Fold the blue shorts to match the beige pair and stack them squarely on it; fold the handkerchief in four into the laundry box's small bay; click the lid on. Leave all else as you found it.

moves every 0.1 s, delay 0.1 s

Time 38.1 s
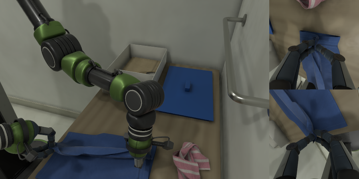C535 R440624345529586541438550439000t500495644i512507646m488508646e335595347 L511630346511592537474539412001t500513645i512494648m488495646e444569398

R496514491500504500500 L498506495502501499500
R496514492500503500500 L498506496
R497513493500503500500 L498506496502500499500
R497512494500503501500 L498505496
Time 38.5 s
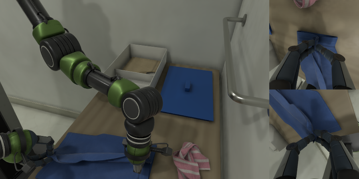C535 R439629342530586540436550442000t500495644i512507646m488508646e333595348 L511633344512591539473541413001t500513645i512494648m488495646e445567396

R497511494500503501500 L498504496501500500500
R497510495 L498504497501500500500
R498507497500502500500
hold
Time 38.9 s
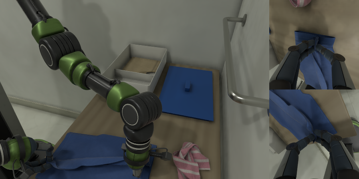C535 R438633340531587540434549444000t500495644i512507646m488508646e333595349 L510634343511591541474542413001t500513645i512494648m488495646e445565394

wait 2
R499499500t500530479 Lt500467480i500530482m500526485
Rt500519488i500484491m500484491 L500498501t500477487i500519488m500515490
Rt500496498i500504498m500504498 Lt500498497i500496496m500494498
Rt500479501i500519500m500518500 L499497500500500499500t500514501i500480499m500479500
